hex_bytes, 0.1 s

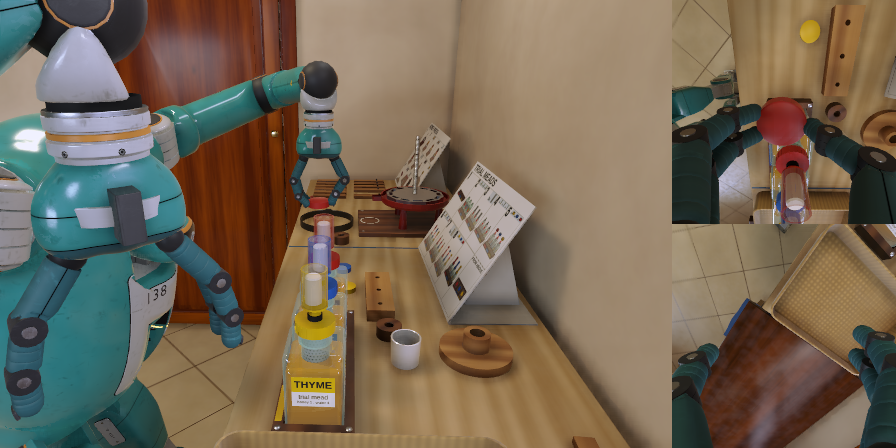R -144 206 293, 0 100 0, 79 0 61, 121, tips 0 -70 146, 12 69 147, -12 68 147. L -33 281 940, 0 100 0, 100 0 -8, 35, tips 0 26 145, 12 -27 146, -12 -26 146. Base. Camera 544, 0 34 94, 100 0 0

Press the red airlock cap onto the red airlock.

80080080080080080009B8008008008008008008008008006F783A781800800800D72800800800800800800800800800800800800
